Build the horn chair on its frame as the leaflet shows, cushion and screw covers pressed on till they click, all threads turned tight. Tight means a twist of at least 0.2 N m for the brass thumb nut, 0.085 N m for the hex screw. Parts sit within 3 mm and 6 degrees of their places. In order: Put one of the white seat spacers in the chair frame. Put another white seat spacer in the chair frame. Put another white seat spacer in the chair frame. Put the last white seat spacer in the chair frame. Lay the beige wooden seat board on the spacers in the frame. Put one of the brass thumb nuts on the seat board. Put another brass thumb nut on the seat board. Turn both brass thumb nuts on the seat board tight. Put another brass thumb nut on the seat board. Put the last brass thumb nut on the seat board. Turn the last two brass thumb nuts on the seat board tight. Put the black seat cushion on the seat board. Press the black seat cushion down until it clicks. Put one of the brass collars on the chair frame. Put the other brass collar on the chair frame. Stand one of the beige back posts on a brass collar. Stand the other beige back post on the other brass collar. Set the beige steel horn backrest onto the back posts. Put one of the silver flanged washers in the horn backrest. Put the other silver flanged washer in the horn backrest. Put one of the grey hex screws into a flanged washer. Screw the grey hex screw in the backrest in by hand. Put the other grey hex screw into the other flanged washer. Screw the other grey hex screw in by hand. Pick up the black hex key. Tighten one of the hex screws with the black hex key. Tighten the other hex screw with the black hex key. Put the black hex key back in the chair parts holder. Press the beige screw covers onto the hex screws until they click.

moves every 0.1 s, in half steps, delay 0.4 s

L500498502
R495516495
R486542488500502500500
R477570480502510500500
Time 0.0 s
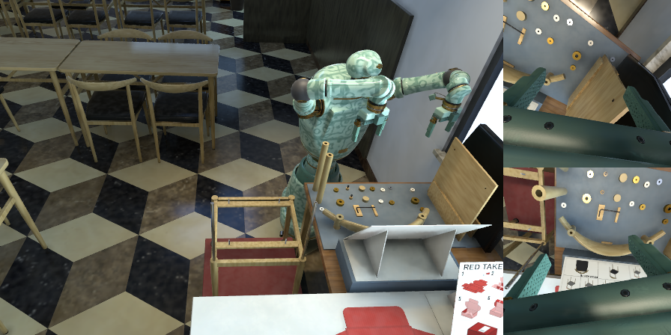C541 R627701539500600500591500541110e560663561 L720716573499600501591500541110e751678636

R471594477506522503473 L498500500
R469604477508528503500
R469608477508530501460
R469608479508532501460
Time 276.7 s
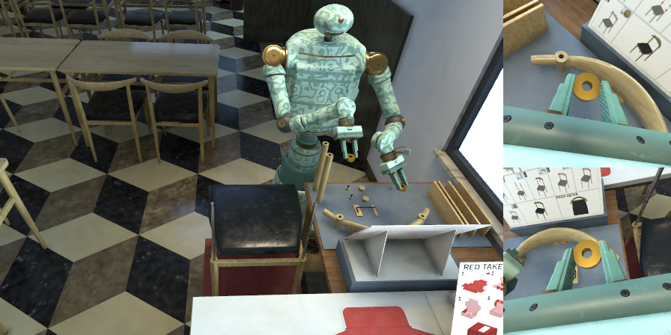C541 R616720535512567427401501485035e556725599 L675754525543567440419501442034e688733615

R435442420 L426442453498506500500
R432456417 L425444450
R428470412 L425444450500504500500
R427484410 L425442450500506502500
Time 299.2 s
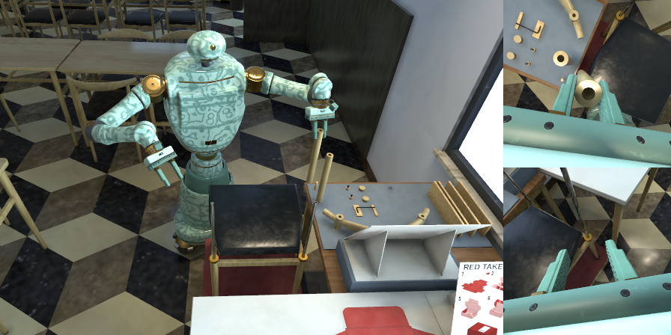C541 R439735499554567448430501429051e347719561 L580713548510594468404500471029e588703620

R478510497500504500500 L428506416498496500500
R482508497 L440506430
R486506498 L457504451498498502500
L477502476
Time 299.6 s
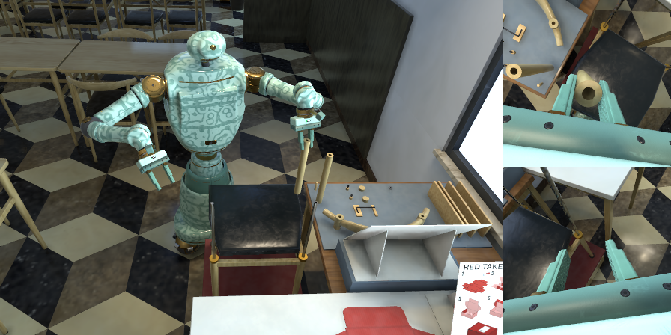C541 R431738497551567445426501433051e343718565 L564714529513594469407500463029e577701601

L493502493
hold
hold
L500498502
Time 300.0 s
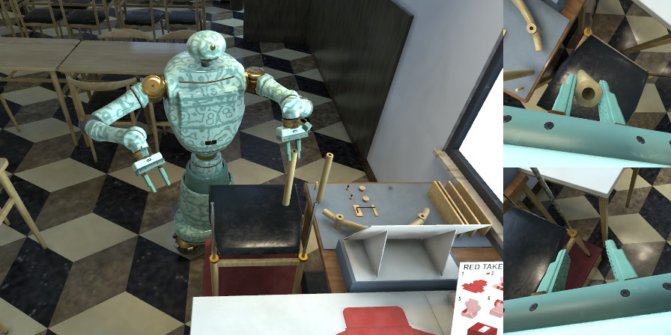C541 R428740496550567445425501434051e341717567 L552715515514594469408501461029e568700590

hold
hold
L502498502
hold
hold
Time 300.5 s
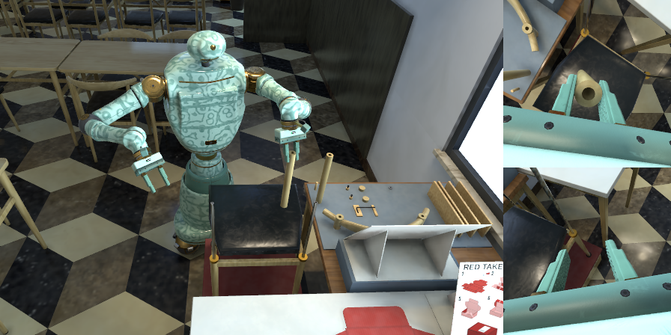C541 R428740496550567445425501434051e341717567 L552715515513594468408500461029e567700590

hold
B500498497
B500491486
B500483470
B500475455
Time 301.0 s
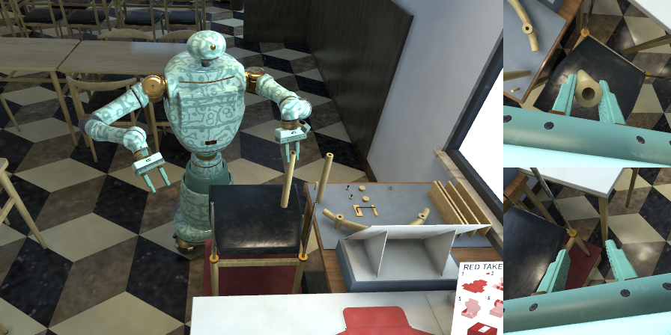C541 R428740496550567445425501434051e341717567 L552716515513594468408500461029e568700590

B500468444
R496500501 B500463436
B500461431
B500461431
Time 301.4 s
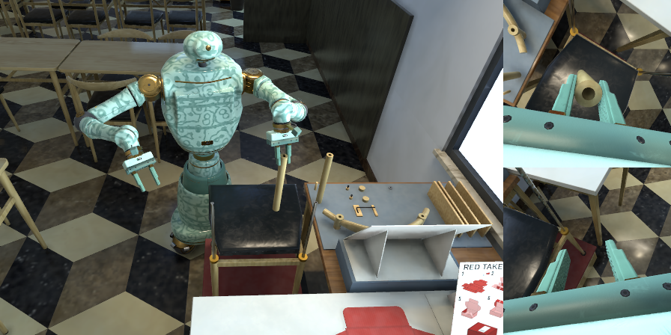C541 R409740497545567441420501440051e328717574 L535716505510594467405500469029e556701579

L499496504 B500463435
B500467442
B500474454
B500482468
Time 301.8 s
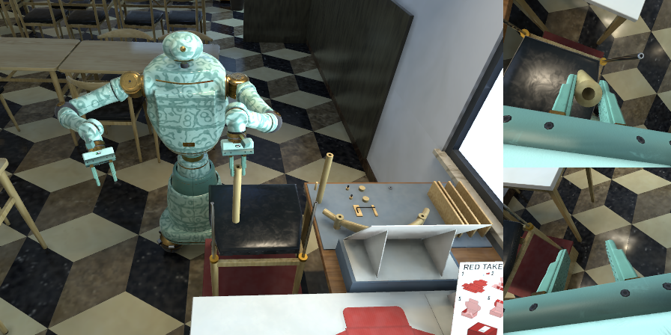C541 R363741505533567433410501457051e300717596 L488716487504594466401500489029e524700556

B500491484
hold
hold
hold
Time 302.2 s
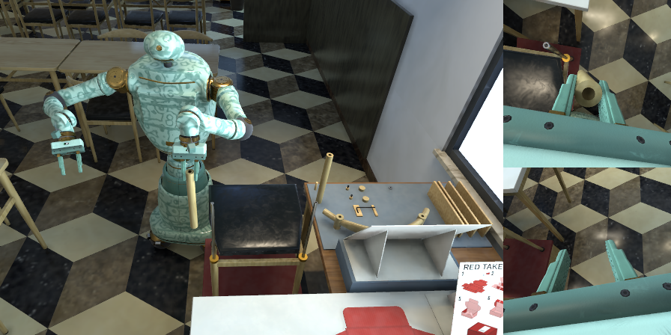C541 R332741516523566429405501470051e283717615 L453715481499594466400500503029e499700543

hold
hold
hold
hold
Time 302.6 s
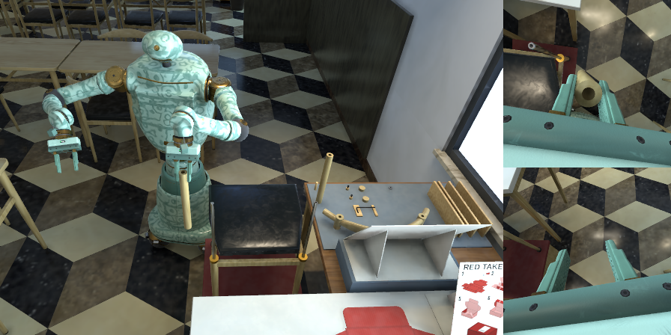C541 R332740516522567429404501471051e282717617 L452716481499594466400500504029e498700543

R500492502 L500492502
R500480502e500480502 L499478504e507468507
R500464502e501462504 L499462504e508444511
R501450504e503454505 L501446504e504436513
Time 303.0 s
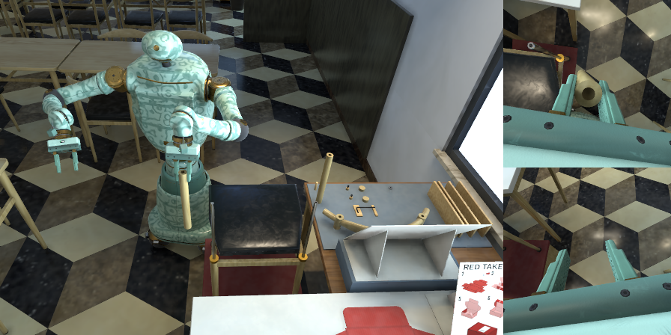C541 R332740516522567429404501471051e282717617 L452715481499594466400500504029e498700543

R501446504e504456503 L501446504e500438512
R500450502e504456503 L500448502e498444512
R500458500e503458505 L500456500498500500500e497452510
R500458500e503458505 L500456502e497452510
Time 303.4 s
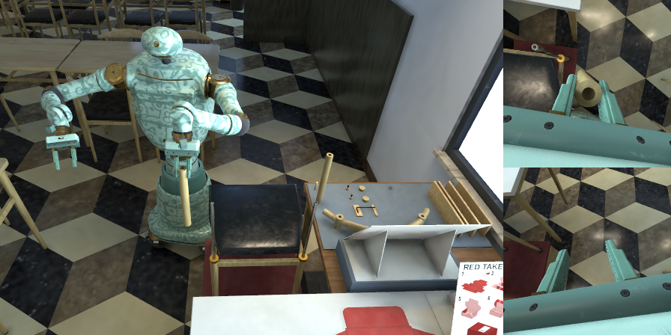C541 R332733517522566429404501471051e283711617 L452708482499594466400500503029e499690545

R500456502e503456505 L500454502e495450509
R500454502e504454503 L500454502e495448509
R500456500e504456503 L502456500e495450507
R500458500e504456503 L500458500e493454507
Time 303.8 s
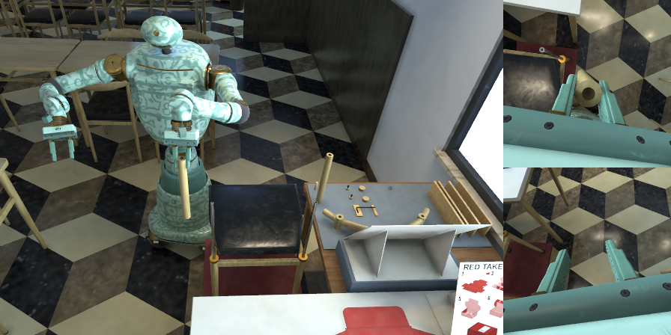C541 R332723517522567429404501471051e284701617 L452698482499594465400500504029e498679547

R500464500e503458505 L500464500e493458507
R500478500e503468505 L500476500502500500500e497468506
Re499484504
hold
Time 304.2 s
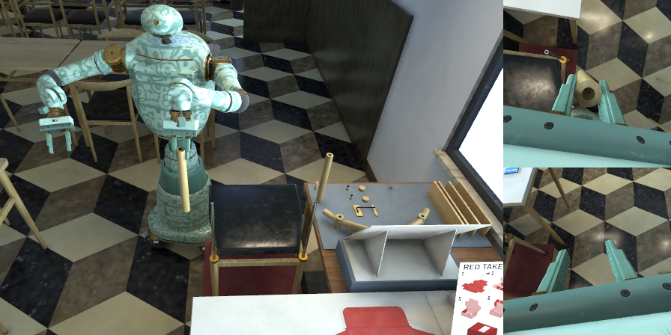C541 R332714517522567429404501471051e285691618 L452689481499594465400500504029e497668549

hold
hold
hold
L516474500498498500500
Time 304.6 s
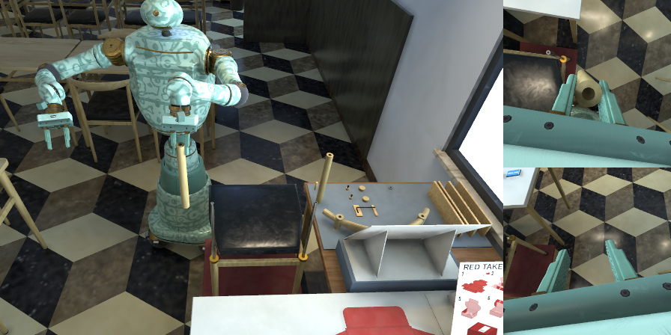C541 R332711516522567429404501471051e285687618 L452686481499594466400500504029e496664549

L533452497500496500500
L550430493500492500500
L560416493498490500500
L566412492498486500500
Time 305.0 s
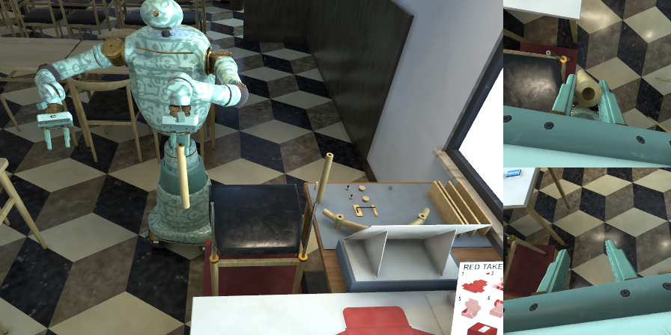C541 R331711516522567429404501471051e285687618 L454684481499594466400500503029e497663550

L568418492500484500500
L564442491500484500500
L558468490498486500500
L537494493
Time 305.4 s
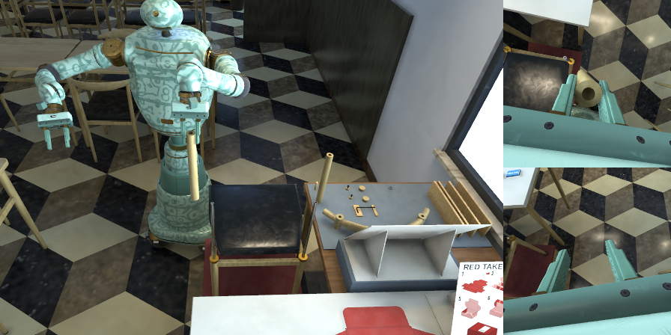C541 R332711516522567429404501471051e285687618 L466668479501594466400500495029e497653551

L514512500
L500518502
L498514502
R500498502 L500508502
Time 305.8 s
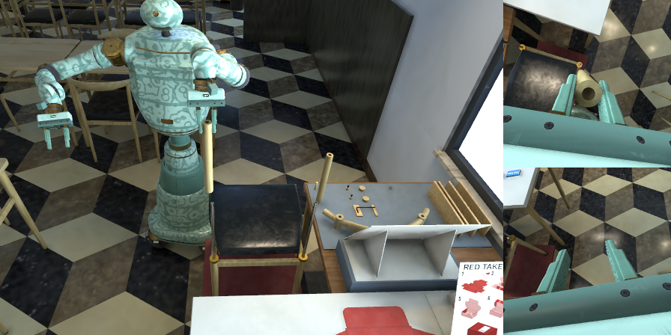C541 R332711516522567429404501471051e285687618 L477660477504594466401500486029e498647552

hold
hold
hold
hold
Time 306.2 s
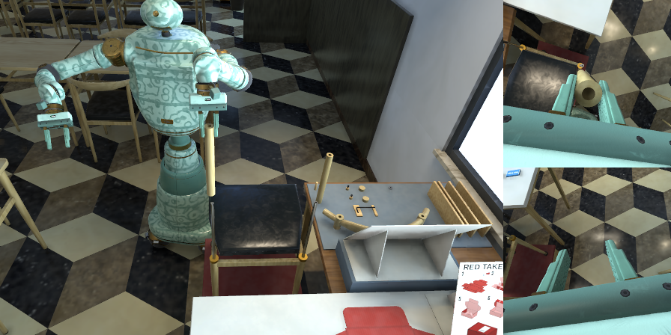C541 R332711516522567429404501471051e285687618 L477664477505594466401500486029e500650552

hold
L498496500
hold
L498498502
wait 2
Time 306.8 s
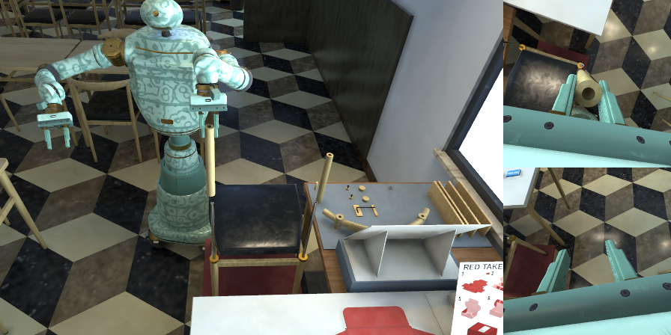C541 R332711516522567429404501471051e285687618 L477664477505594466401500486029e499650552

hold
L500498500
L503498494
L503500490
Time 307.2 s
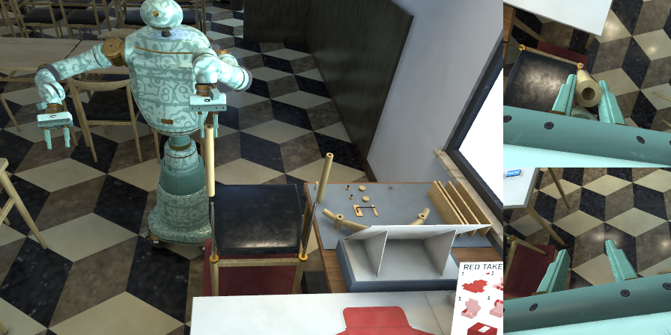C541 R332711516522567429404501471051e285687618 L477664477505594466401500486029e499650552

L503500490
L501500492
L503500492
L503500490
L503500490
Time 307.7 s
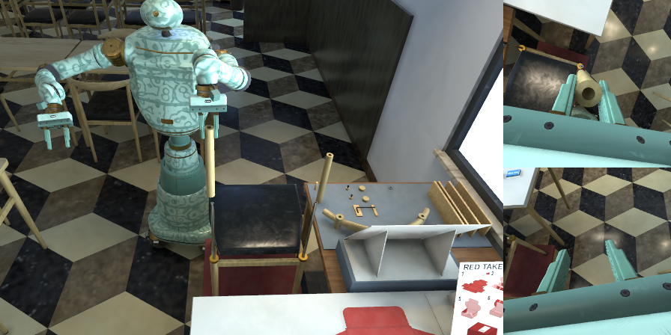C541 R332711516522567429404501471051e285687618 L478664475504594466401500486029e497649552

L503502492
L503500492
L503500490
L503500490
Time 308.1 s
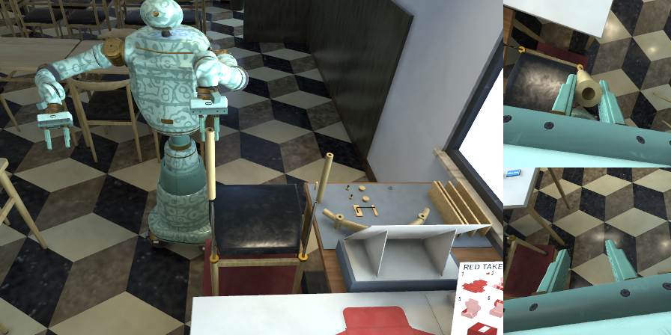C541 R332711516522567429404501471051e285687618 L478665473505594466401500486029e495649551

L503502492
L503504496
L500506500
L500508502
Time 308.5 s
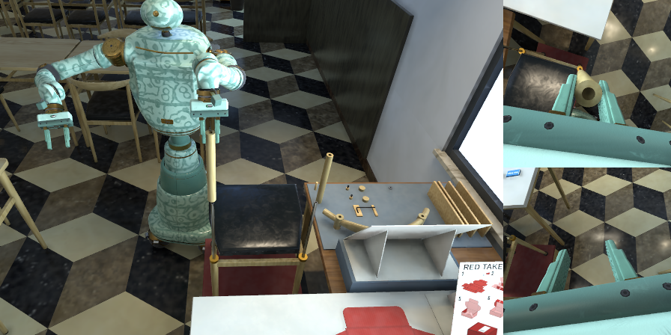C541 R332711516522567429404501471051e285687618 L479666470505594466401500486029e492648551

L500510502
L500510502
L500510502
L502508502
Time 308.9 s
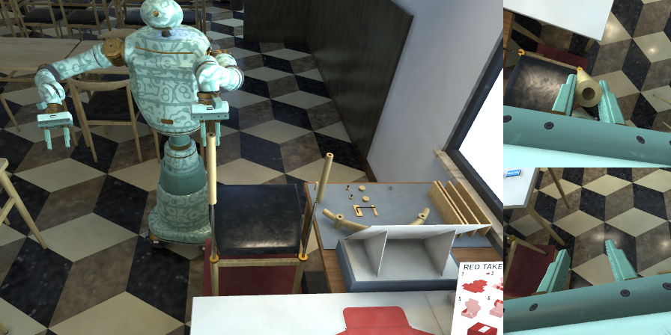C541 R332711516522567429404501471051e285687618 L479667469505594466401500486029e492649551

L502508502
L500508502
hold
hold
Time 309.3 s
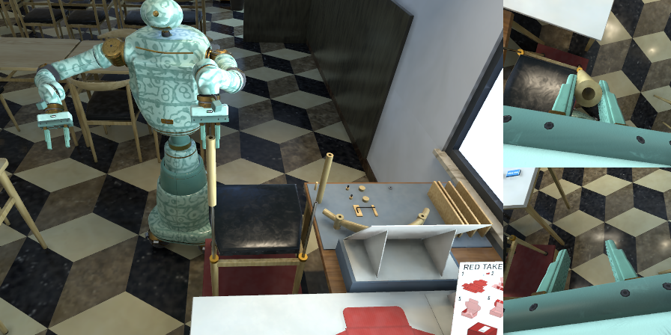C541 R332711516522567429404501471051e285687618 L479670469505594466401500486029e494651551

hold
L500504502
L500526502
L500546500500498500500
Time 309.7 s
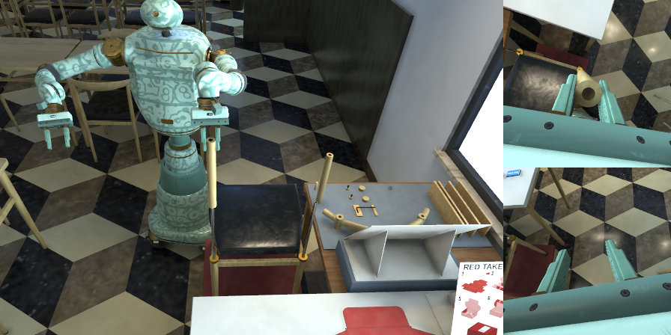C541 R332711516522567429404501471051e285687618 L479671469505594466401500486029e495652550

L500558500
L500562500
L500566500
L500570500
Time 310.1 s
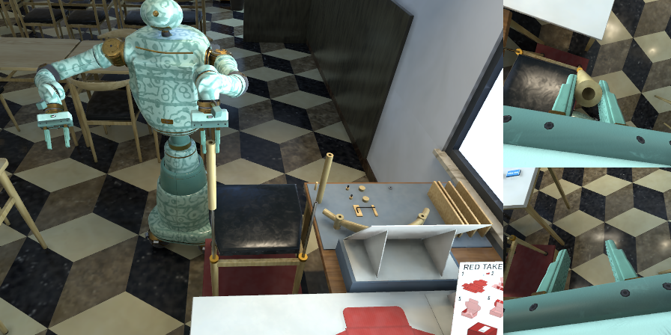C541 R332711516522567429404501471051e285687618 L479677469505594466401500486029e497656550

L500580502
L500588502
L500592502
L500592500
